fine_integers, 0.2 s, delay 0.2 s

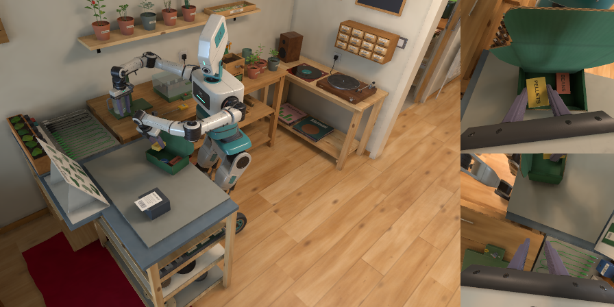R 533 -243 225, 0 0 -100, 93 38 0, 40. L 437 26 129, -36 -15 -92, -53 85 7, 48. Base. Camera 906 1493 1307, -43 -65 -63, -85 52 5
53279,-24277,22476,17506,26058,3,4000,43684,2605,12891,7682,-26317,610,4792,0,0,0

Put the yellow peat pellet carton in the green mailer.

53291,-24273,22466,17510,26061,-9,4000,41004,741,11258,5389,-26405,1327,3793,-8,-2,0
